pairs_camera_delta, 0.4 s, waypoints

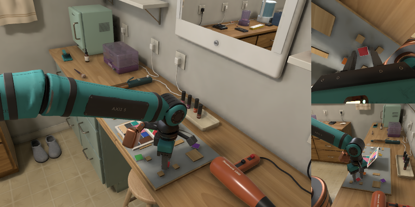R 37 208 866, -3 85 53, -23 51 -83, 39. Base. Camera 663, 3 -85 -53

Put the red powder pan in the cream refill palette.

position x=+0 y=+1 z=+0 rotation rx=+0.2 ry=+0.2 rz=-0.3 grip=-15 | base forward=+0 left=+0 turn_left=+0.0
